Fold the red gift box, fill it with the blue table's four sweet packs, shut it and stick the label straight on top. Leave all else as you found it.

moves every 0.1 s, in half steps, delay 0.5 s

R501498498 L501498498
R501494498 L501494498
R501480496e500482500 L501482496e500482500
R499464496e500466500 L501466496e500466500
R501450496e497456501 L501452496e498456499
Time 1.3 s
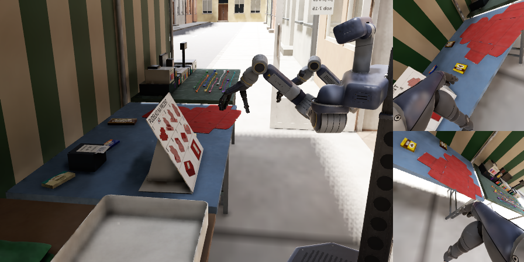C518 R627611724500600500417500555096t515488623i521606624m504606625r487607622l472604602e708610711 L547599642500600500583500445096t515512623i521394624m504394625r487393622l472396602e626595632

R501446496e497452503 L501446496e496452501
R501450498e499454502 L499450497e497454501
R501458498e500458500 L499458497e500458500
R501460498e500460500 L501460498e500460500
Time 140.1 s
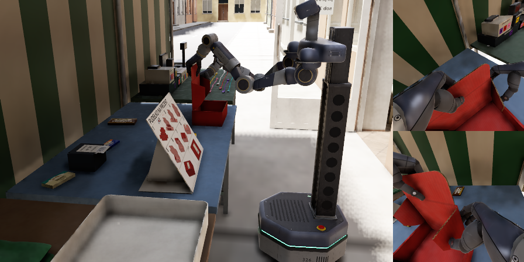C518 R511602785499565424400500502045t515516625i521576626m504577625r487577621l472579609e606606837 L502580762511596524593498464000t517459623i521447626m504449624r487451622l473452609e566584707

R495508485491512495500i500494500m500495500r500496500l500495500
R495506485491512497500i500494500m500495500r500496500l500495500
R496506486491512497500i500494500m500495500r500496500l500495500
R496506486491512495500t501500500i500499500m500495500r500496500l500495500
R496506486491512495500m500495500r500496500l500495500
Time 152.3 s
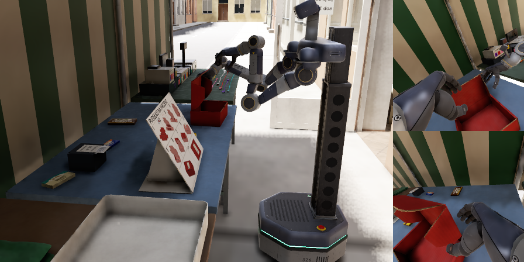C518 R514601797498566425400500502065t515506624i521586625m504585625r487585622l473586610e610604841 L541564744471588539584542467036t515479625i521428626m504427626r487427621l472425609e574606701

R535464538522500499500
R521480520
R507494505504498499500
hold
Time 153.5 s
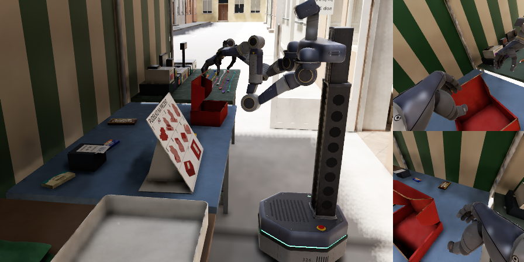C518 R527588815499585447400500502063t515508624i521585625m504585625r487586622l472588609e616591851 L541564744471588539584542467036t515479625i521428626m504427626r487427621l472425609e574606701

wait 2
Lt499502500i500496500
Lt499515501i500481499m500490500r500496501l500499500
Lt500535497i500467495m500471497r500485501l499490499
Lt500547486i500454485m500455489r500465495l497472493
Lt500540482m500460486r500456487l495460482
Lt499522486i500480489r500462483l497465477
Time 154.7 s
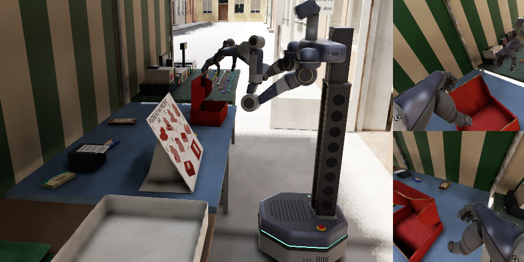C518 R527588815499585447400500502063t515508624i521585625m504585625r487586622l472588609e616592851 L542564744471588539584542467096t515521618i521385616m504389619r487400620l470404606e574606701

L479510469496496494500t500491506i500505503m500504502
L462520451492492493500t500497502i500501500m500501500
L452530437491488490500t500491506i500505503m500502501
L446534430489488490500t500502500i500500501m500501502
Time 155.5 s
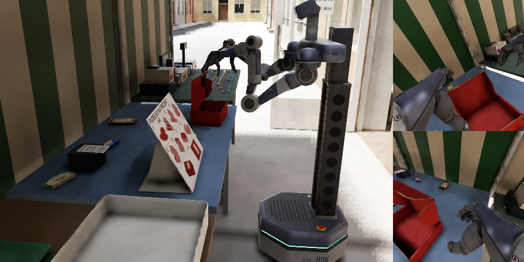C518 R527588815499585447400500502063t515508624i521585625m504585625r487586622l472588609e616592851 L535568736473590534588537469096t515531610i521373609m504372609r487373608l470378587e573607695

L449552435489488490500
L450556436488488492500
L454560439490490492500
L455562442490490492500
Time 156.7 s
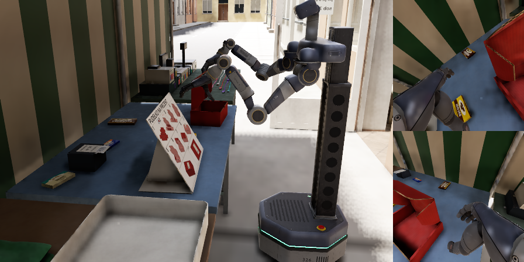C518 R527588815499585447400500502063t515508624i521585625m504585625r487586622l472588609e616592851 L502604694491599505599510488096t515532610i521374610m504373611r487373608l470378587e579617677

L477546469495494496500e500496487
L485530478496496499500
hold
hold
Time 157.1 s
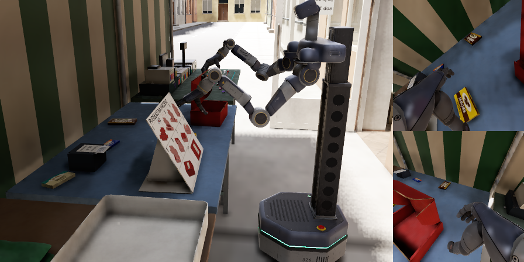C518 R527588815499585447400500502063t515508624i521585625m504585625r487586622l472588609e616592851 L493621683497600499600503495096t515532610i521374610m504373611r487373608l470378587e581618674

hold
hold
hold
hold
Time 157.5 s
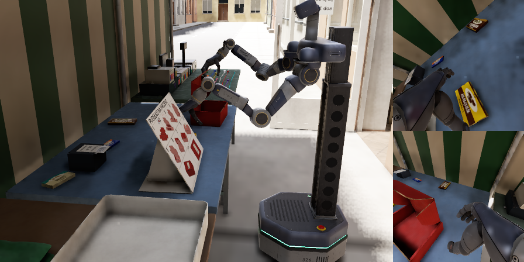C518 R527588815499585447400500502063t515508624i521585625m504585625r487586622l472588609e616592851 L488630677500600495600500498096t515532610i521374610m504373611r487373608l470378587e581618672

L502498501
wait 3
L502522501500494500500t500495504i500504504m500505504r500505504l501504505
L503542503500488500500l502506507
L505546504500490500500i500505504m500505504r500505504l501503503
L504536501i500505504m500504504r500504503l501503503
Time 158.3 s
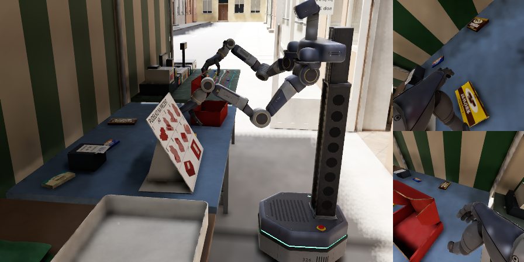C518 R527588815499585447400500502063t515508624i521585625m504585625r487586622l472588609e616591851 L489630678500600495600500499096t515532610i521374610m504373611r487373608l470378587e581618673

L503528499500498500500t500499500
L501522498t500499500m500502501
L503512499i500502500
L503502499t500498502i501500500
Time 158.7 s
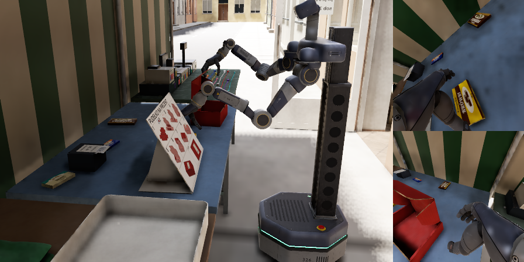C518 R527588815499585447400500502063t515508624i521585625m504585625r487586622l472588609e616591851 L489637678500600495600500505096t515528614i521378614m504378615r487378612l472384593e584621674

Lt500498501
Li500499500
Lt500499501i500505503m500504503r500504503l500504503
Lt499496503i500507504m500505503r500505503l500505504
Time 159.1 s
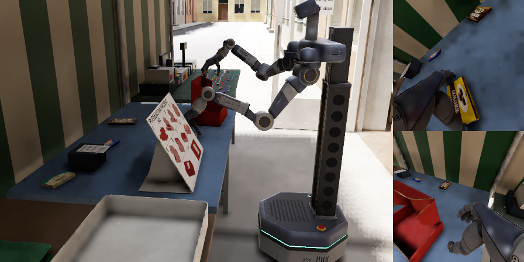C518 R527588815499585447400500502063t515508624i521585625m504585625r487586622l472588609e616591851 L489642678500600495600500505096t516526615i521383617m504381618r487381614l472385594e585623674

Li500507504m500505503r500505503l500505504
Lt500496502i500506503m500505503r500505503l500505504
Li500505503m500504503r500504503
Lt500498501i500504503m500505503r500505503l500507504
Lt500498501i500501500m500505502r500505502l500506504
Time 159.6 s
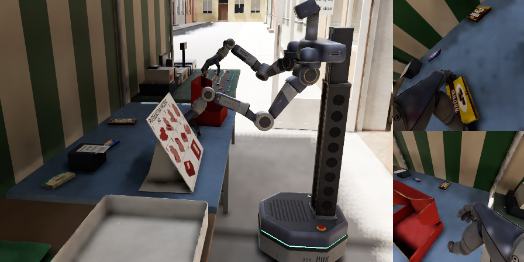C518 R527588815499585447400500502063t515508624i521585625m504585625r487586622l472588609e616591851 L489642678500600495600500505096t515524617i521385619m504384619r487383616l472387596e585623674

Lt500495503m500505502r500506502l500503502
Lt500497502m500505501r500505501
Lt500499500m500504500r500499500l500501501
Lt500494502i500502501m499500500r500501500l500503501
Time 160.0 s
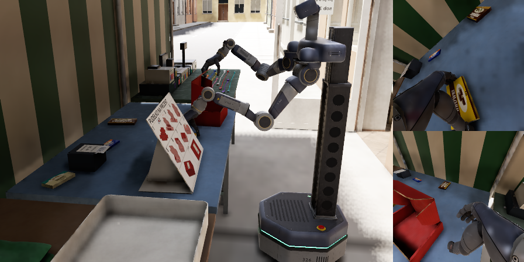C518 R527588815499585447400500502063t515508624i521585625m504585625r487586622l472588609e616591851 L489642678500600495600500505096t515519619i521391623m504390623r487389620l472393601e585623674

Lt500489503i500504501m500500501l500502501
Lt500485505i500506502m500502501r500502501
Lt500485504i500507502m500504500r500503501
Lm500505501
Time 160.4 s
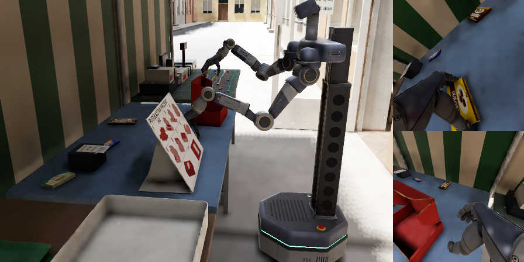C518 R527588815499585447400500502063t515508624i521585625m504585625r487586622l472588609e616591851 L489641678500600495600500505096t515519620i521394624m504395625r487394621l472398603e585622674

hold
Lt500488503
hold
hold
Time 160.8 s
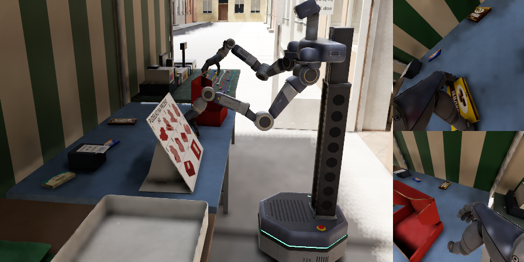C518 R527588815499585447400500502063t515508624i521585625m504585625r487586622l472588609e616591851 L489641678500600495600500505096t515516621i521394624m504394625r487393621l472400605e585622674

L501490498
L501474498
L501456498
L503442499t498489503
L503428499
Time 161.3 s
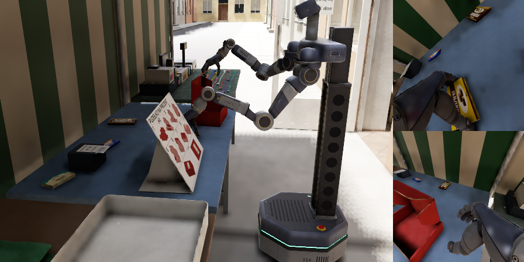C518 R527588815499585447400500502063t515508624i521585625m504585625r487586622l472588609e616591851 L489641678501600495600500505096t515515622i521395624m504394626r487393621l472400605e585622674

L503418499
L501422498
L501434498
L503460499
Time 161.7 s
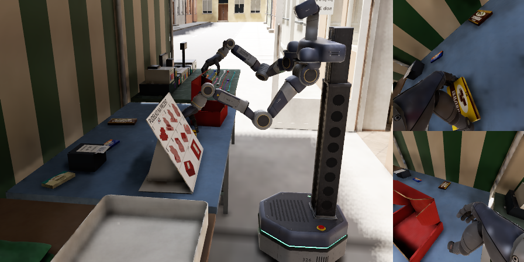C518 R527588815499585447400500502063t515508624i521585625m504585625r487586622l472588609e616591851 L489633678500600495600500505096t516515622i521394624m504394626r487393621l472400605e582620674

hold
hold
hold
hold
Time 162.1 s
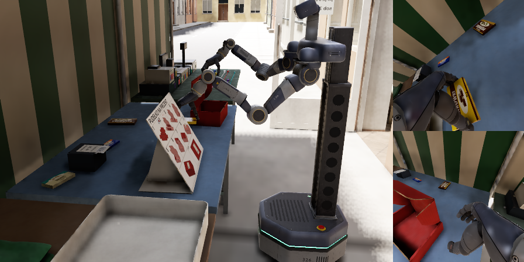C518 R527588815499585447400500502063t515508624i521585625m504585625r487586622l472588609e616591851 L489616678500600495600500506096t515516621i521395624m504395626r487394621l472400605e576613674

L523494519500510500500
L547492540500522500500
L566488555500530500500
L577488563500534500500
L582488569500536500500
L582488569501538498500
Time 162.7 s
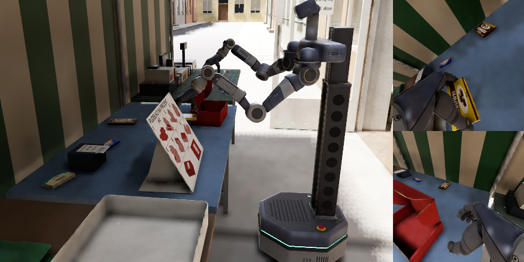C518 R527588815499585447400500502063t515508624i521585625m504585625r487586622l472588609e616591851 L489615678500600495600500505096t515516621i521395624m504395626r487394621l472400605e576613674

L582488569501538498500
L582488569501538498500
L582486567501538498500
L582486569501538498500
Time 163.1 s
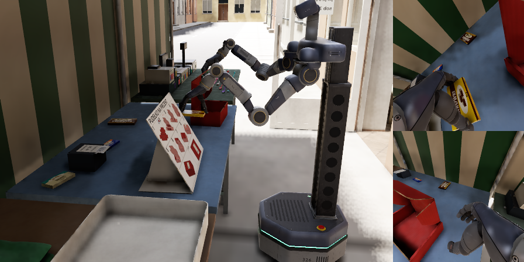C518 R527588815499585447400500502063t515508624i521585625m504585625r487586622l472588609e616591851 L504613691498600495598501481096t515516621i521395624m504395626r487394621l472400605e582619676

L579488570500538500500
L575490569500538500500
L567492570501538498500t498488503m501504500r501504501
L556494571501536498500
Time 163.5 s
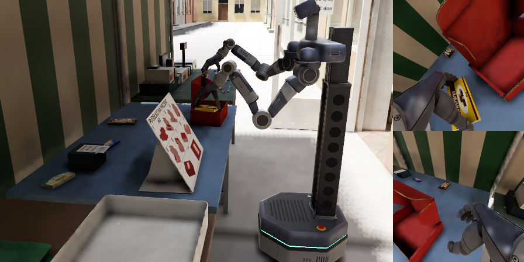C518 R527588815499585447400500502063t515508624i521585625m504585625r487586622l472588609e616591851 L524610708497600495587500451096t515516621i521395624m504395626r487394621l472400605e585623679

L541498572501536498500
L525502574501538498500
L497508575502538501500
L470516574502534501500
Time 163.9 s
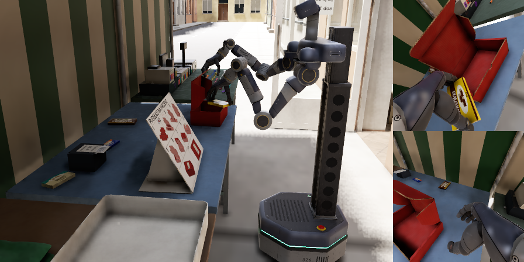C518 R527588815499585447400500502063t515508624i521585625m504585625r487586622l472588609e616591851 L538608722496600496572500431096t515516621i521395624m504395626r487394621l472400605e587624684

L448522564500528500500
L433522551502522501500
L435520534502516501500t500489503r499504501
L450514523502510501500
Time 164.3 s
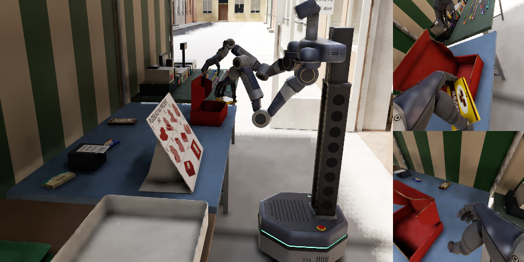C518 R527588815499585447400500502063t515508624i521585625m504585625r487586622l472588609e616591851 L545609739496600497549500413096t514516621i521395624m505395625r488394621l472400605e585622690

L471506511
L491500501501500503500
hold
hold
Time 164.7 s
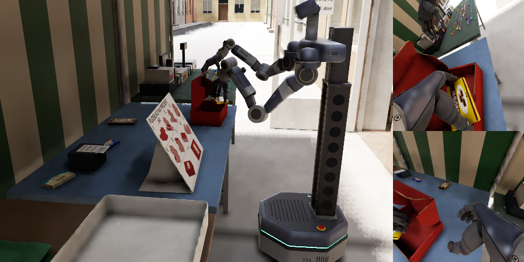C518 R527588815499585447400500502063t515508624i521585625m504585625r487586622l472588609e616591851 L534614752496600498531500405096t514516621i521395624m505395625r488394621l472400605e580617693

hold
hold
hold
L501498496
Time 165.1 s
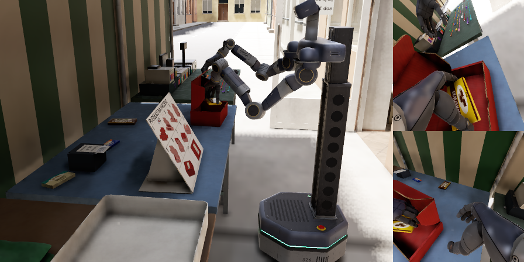C518 R527588815499585447400500502063t515508624i521585625m504585625r487586622l472588609e616591851 L528615755495600498528500404096t515516621i521395624m505395625r487394622l472400605e579615694

hold
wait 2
L487514500
L477530500
L483548500
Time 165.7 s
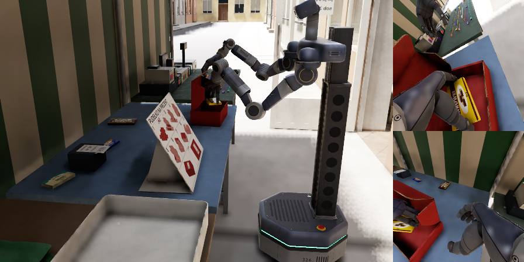C518 R527588815499585447400500502063t515508624i521585625m504585625r487586622l472588609e616591851 L528615755495600499528500404096t515516621i521395624m505395625r487394622l472400605e579615694

L494560500
L501562498
L501554498
L501544498
L503536499
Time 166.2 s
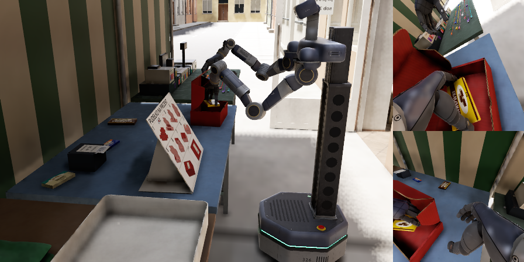C518 R527588815499585447400500502063t515508624i521585625m504585625r487586622l472588609e616591851 L525620755495600499528500404096t515516621i521395624m505395625r487394622l472400605e580617693

L503528499
L503520499m499504501r501504501
L503516497
L503512497
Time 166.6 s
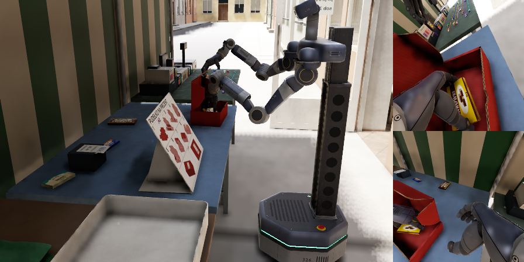C518 R527588815499585447400500502063t515508624i521585625m504585625r487586622l472588609e616591851 L524633755495600499528500404096t515516621i521395624m505395625r487394622l472400605e585622692

L501504498
hold
hold
Lt499492502i500504501m500503500r500503501
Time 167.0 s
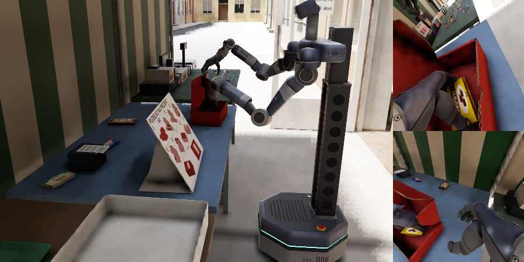C518 R527588815499585447400500502063t515508624i521585625m504585625r487586622l472588609e616591851 L524639755495600499528500404096t515516621i521395624m504395626r487394622l472400605e587624691

Lt500497501i500501501m500501500r500501500
Lt500501500i500499500m500499500r500499500l500499499
Lt500502498i500498499m500498499r500498499l500498498
Lt500503498i500497498m500497498r500497499l500496498
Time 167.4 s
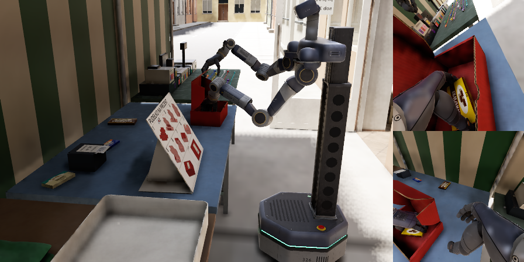C518 R527588815499585447400500502063t515508624i521585625m504585625r487586622l472588609e616591851 L524640755495600498528500404096t515516621i521395624m504394625r487394621l472400605e587624691

Lt500504497i500495497m500495497r500496498l500495497
Lt500506496i500489492m500491494r500492495l500490494
Lt497503498i500487491r500492495l500492494
Lt500501499i500493494m500495497l499492494
Li500498499l499495496
hold
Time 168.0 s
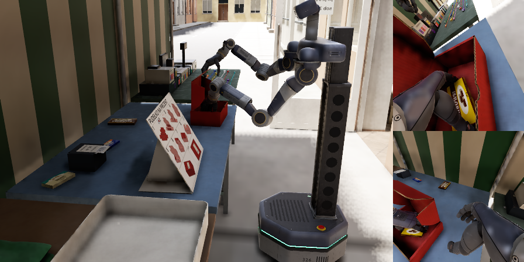C518 R527588815499585447400500502063t515508624i521585625m504585625r487586622l472588609e616591851 L524640755495600499528500404096t515521619i521394624m504391623r487390620l472395602e587624691

L503492499
L503482499
L501472498
L501466498
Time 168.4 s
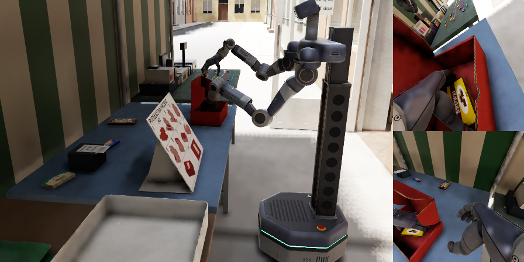C518 R527588815499585447400500502063t515508624i521585625m504585625r487586622l472588609e616591851 L524640755495600499528500404096t515523617i521382616m504383619r487383615l473389597e587624691

L503454499
L503440499
L505426498
L510418495
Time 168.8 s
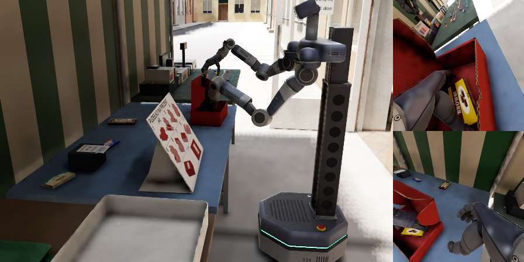C518 R527588815499585447400500502063t515508624i521585625m504585625r487586622l472588609e616591851 L524637755495600499528500404096t515523617i521383617m504383619r487382615l472387596e586623692

L524430492e477474500
L533448490
L524472492
hold
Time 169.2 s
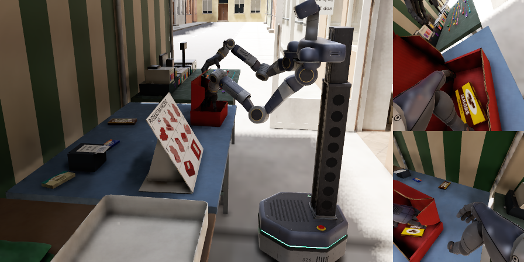C518 R527588815499585447400500502063t515508624i521585625m504585625r487586622l472588609e616591851 L524625755495600499528500404096t515523617i521383617m504383619r487382615l472387596e581618693

hold
hold
hold
Lt500499501i500502502
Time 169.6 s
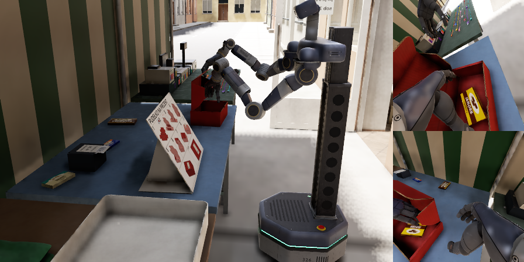C518 R527588815499585447400500502063t515508624i521585625m504585625r487586622l472588609e616591851 L529613754495600499528500404096t515523617i521383617m504383619r487382615l472387596e578615693

Lt500496503i500505504m500503502r500501501
Lt501491505i500510506m500507505r500505503l500502501
Lt500490505i500510505m500509506r500508505l500505504
Li500506503m500507504r500508505l499507505
Lr500506503
